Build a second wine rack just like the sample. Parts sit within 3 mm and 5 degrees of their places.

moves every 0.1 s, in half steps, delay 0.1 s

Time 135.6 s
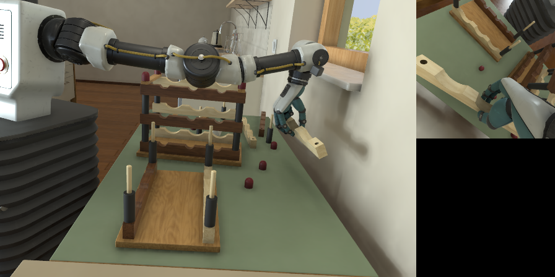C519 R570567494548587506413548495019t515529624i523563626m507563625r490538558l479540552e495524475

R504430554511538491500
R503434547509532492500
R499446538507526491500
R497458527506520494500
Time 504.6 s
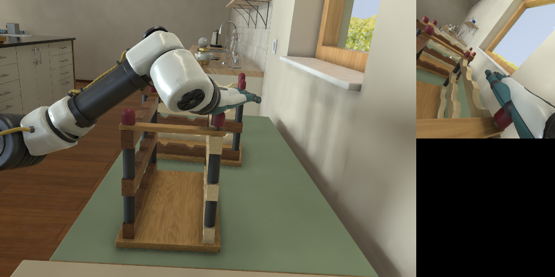C519 R509551417522588542543453577030t556603575i527644597m504653602r482645598l460622585e417551386

R492522502503502501500
R494520501
R497514502503500501500
R498514501
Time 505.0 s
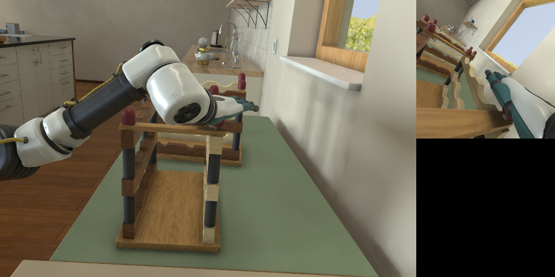C519 R508555417523588543544452576030t556603575i527644597m504653602r482645598l460622585e415555383

R500520500
R500524500
R501528502
R502530503
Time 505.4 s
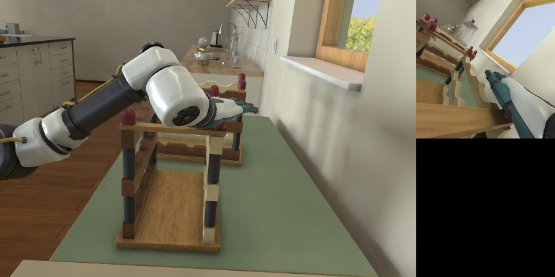C519 R508556417523588542544452576030t556603575i527644597m504653602r482645598l460622585e415555383

R502532503
R502532503
R501532502
R502536503
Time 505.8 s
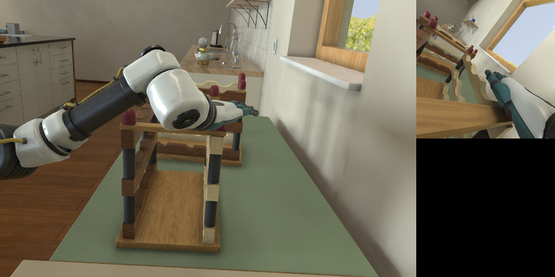C519 R508558417524588542544452576030t556603575i527644597m504653602r482645598l460622585e415555383

R502538503
R502540503
R503540505
R503540505
hold
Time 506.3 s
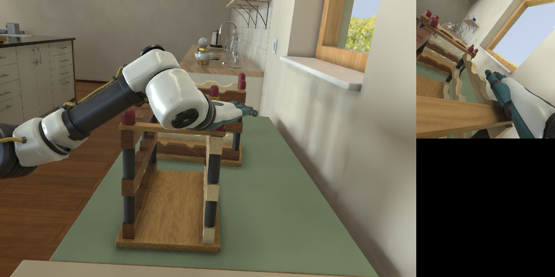C519 R508558417524588540544453577030t556603575i527644597m504653602r482645598l460622585e415555384

hold
R502518503504500502500
R504498502500500500500
R503474505
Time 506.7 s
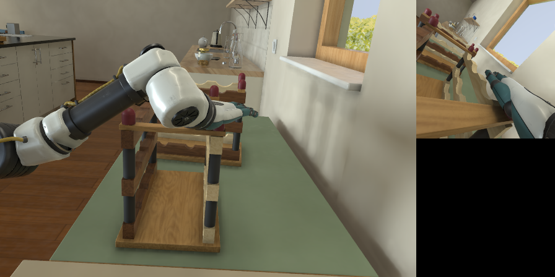C519 R508558417523589539545455577030t556603575i527644597m504653602r482645598l460622585e415555384

R498450508503502498500
R490420518503512498500
R482400529502524499500
R480398537502530499500
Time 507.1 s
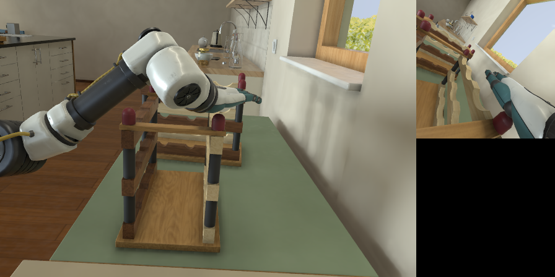C519 R509548418526589538548454575030t556603575i527644597m504653602r482645598l460622585e416553385

R480406537500532500500
R482424532500528500500
R481442523502522499500
R485460514502514499500
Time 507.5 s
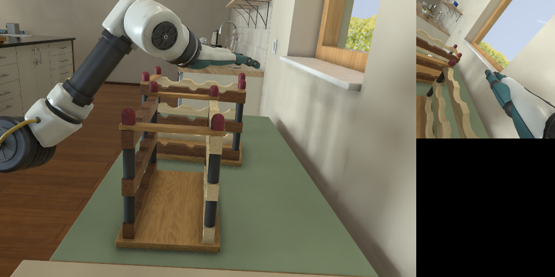C519 R506532425532589532562454564030t556603575i527644597m504653602r482645598l460622585e418553391

R491476508
R495488503499502498500
R497494502
hold
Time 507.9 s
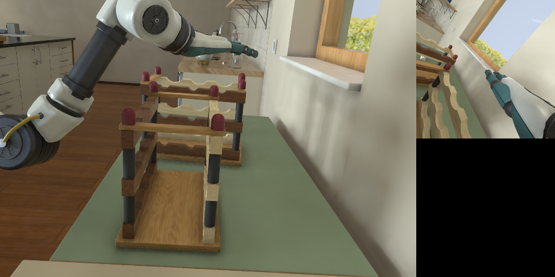C519 R505528426535589531564453561030t556603575i527644597m504653602r482645598l460622585e418553393

R497498502500500500500
R497498502
hold
hold
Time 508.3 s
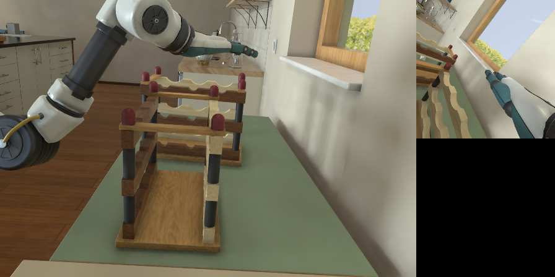C519 R505528426535589531564453561030t556603575i527644597m504653602r482645598l460622585e418553393

hold
hold
hold
hold
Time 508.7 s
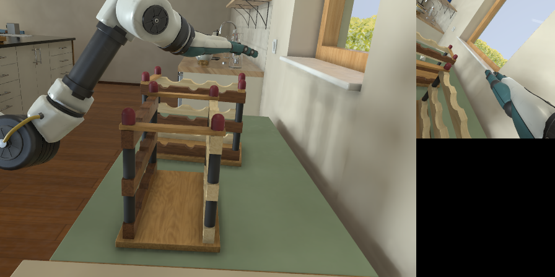C519 R505528426535589531564454561030t556603575i527644597m504653602r482645598l460622585e418553393

done
